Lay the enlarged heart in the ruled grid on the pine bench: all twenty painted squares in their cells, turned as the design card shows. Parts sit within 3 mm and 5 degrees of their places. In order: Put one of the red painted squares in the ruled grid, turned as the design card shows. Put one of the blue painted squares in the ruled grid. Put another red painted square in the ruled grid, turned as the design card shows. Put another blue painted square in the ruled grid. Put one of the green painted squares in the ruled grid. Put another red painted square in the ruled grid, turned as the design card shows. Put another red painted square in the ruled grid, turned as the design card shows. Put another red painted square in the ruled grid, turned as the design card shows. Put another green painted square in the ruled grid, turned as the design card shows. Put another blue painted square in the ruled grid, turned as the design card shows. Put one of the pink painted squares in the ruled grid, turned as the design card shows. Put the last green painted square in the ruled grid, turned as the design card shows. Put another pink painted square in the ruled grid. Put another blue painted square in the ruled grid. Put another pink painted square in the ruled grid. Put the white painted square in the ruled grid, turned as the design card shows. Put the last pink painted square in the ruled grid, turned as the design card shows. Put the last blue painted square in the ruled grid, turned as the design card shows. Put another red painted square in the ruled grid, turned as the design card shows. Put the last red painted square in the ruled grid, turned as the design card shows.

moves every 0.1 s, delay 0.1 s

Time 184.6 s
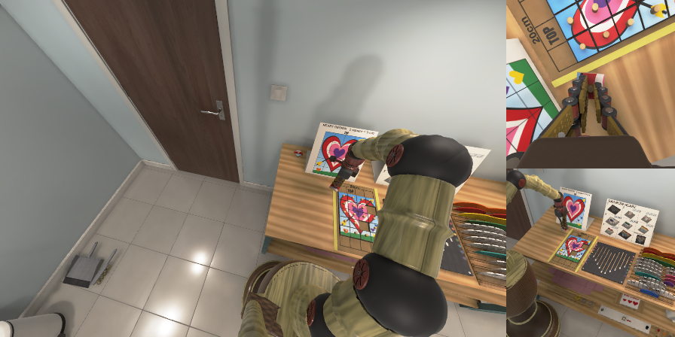C556 R617705358505600496435500424009e580564291

R555506467499536499500
R555505468499536499500
R555504469500537499500
R553506469500534499500
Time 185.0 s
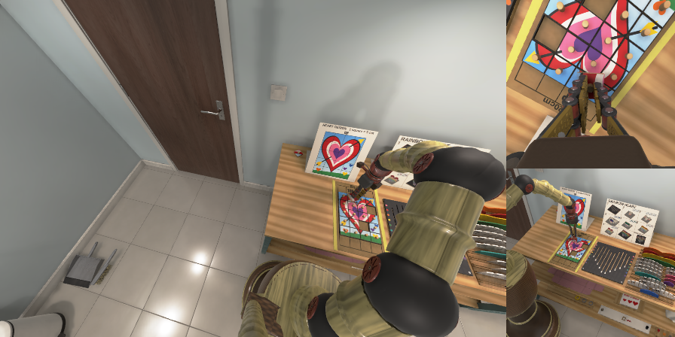C556 R640708344501600493405499470009e593567287

R549507471500527499500
R539510476500518499500
R523514485500508499500
R509514493
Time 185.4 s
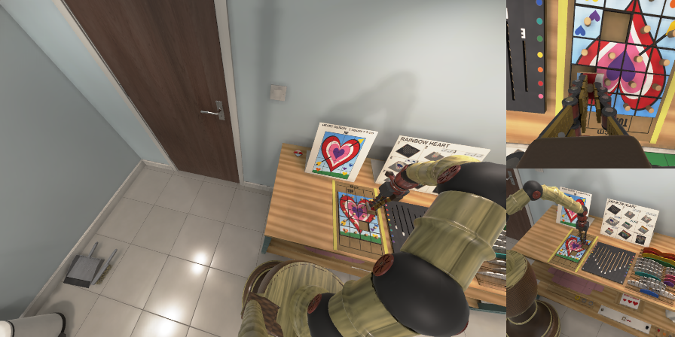C556 R660712332498600494401499510009e605572282

hold
hold
R499497500
hold
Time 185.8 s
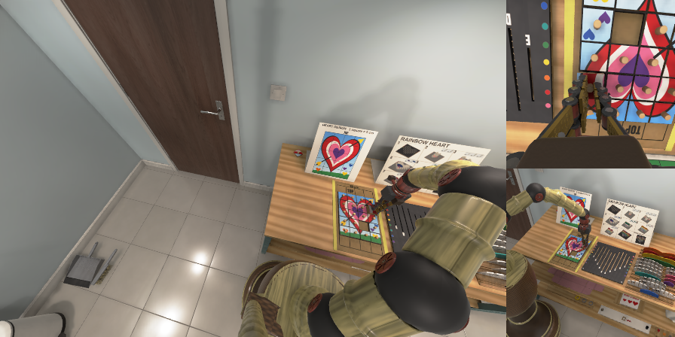C556 R663716331499600493401500512009e608575282

hold
R499499500
R498498501
R497498501
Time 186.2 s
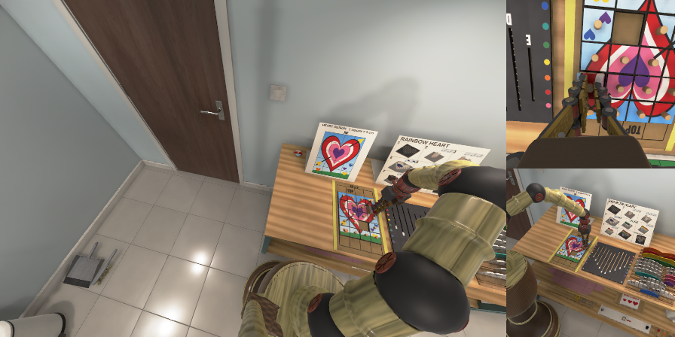C556 R663716331499600493401500512009e608575283

hold
hold
hold
R498501500500501500500
R497504500500502500500
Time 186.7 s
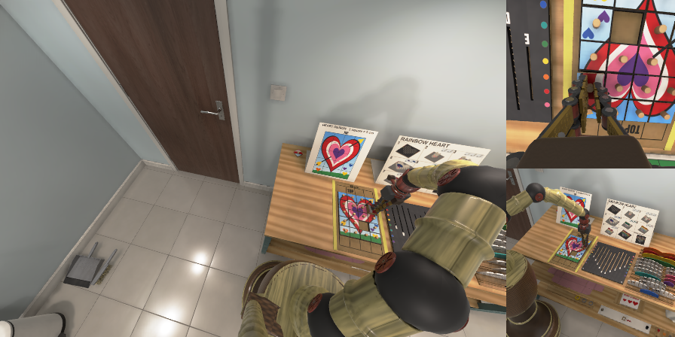C556 R663716331499600493401500512009e608575283

R497505500
R498505499
R498504499
R498503499500501500518
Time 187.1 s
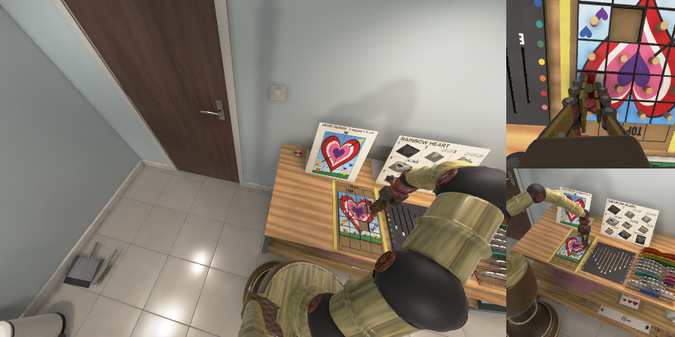C556 R662719331499600493401500513009e608576284

hold
hold
hold
hold
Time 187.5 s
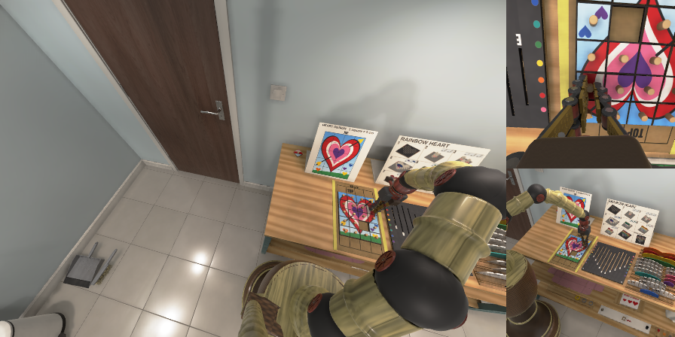C556 R662720331499600493401500514009e608577284

hold
hold
hold
hold
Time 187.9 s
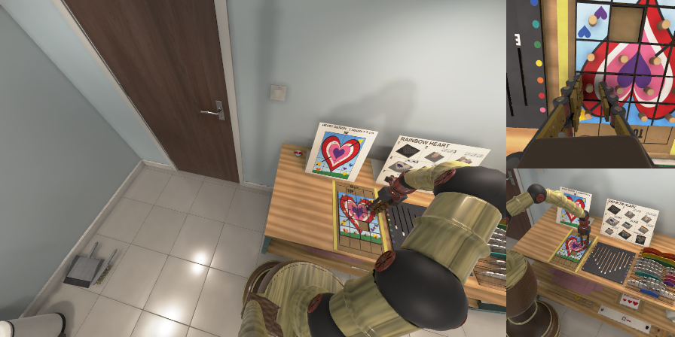C556 R662720331499600493401500514027e609577284

hold
hold
R496487502
R490477506500499499500
R475477517500496499500
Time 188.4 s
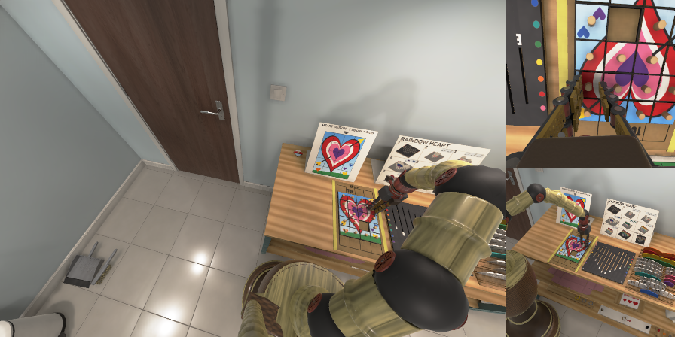C556 R661717332499600493401500514027e607576284

R459486527500492500500
R452493532499488500500
R450496531498486500500
R450498530499485501500
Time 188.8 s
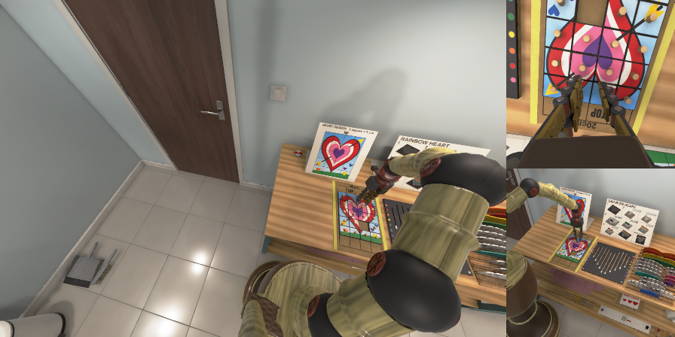C556 R645712344501600492400501500027e598571287

R450497529499484501500
R449497527499484500500
R448496526499484500500
R448497526499485501500
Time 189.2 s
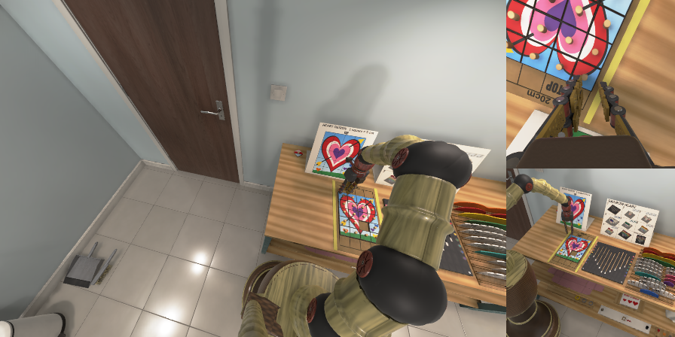C556 R623711356503599490403501477027e586570294

R448496526500485501500
R449497526500484500500
R450496527499484500500
R450496528499484501500
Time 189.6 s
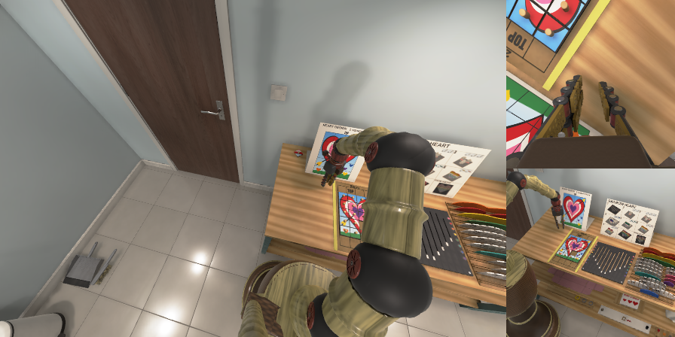C556 R601711368506599490411501454027e574570300

R451497529499485501500
R454497532500485500500
R456498535500484500500
R462498541500484500500
